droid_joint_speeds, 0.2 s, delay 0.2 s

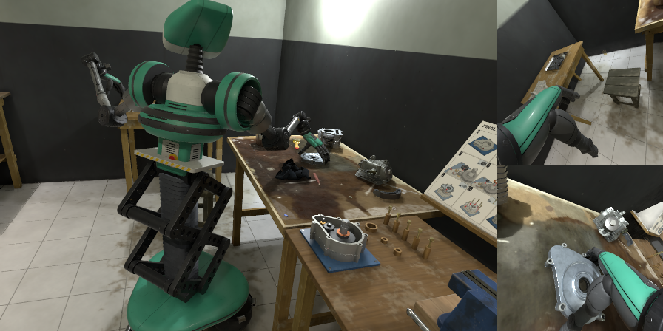R joints 56 7 -13 54 -22 -101 90, 635 -317 8, 0 1 -100, 1 -100 -1, 96, tips 15 -30 113, 21 125 111, 4 119 119, -12 117 116, -28 113 96. L joints 5 50 79 90 59 -115 -44, 241 677 226, 0 0 -100, -100 0 0, 96, tips 15 12 123, 21 -106 124, 4 -106 125, -13 -107 122, -28 -104 102. Torso joints 200. Base. Camera -838 -746 581, 81 44 -39, 50 -86 6

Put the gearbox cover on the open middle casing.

[0.00, 0.00, 0.00, 0.00, 0.00, 0.00, 0.00, 0.00, 0.000, 0.000, 0.000, 0.000, 0.000, 0.000, 0.000, -0.015, 0.008, 0.004, 0.015, -0.010, 0.001, -0.015, 0.016, 0.00, 0.00, 0.00, 0.00, 0.00, 0.00, 0.00, 0.00, 0.000, 0.000, 0.000, 0.000, 0.000, 0.000, 0.000, 0.000, 0.000, 0.000, 0.000, 0.000, 0.000, 0.000, 0.000, 0.000, 0.000, 0.000, 0.00]
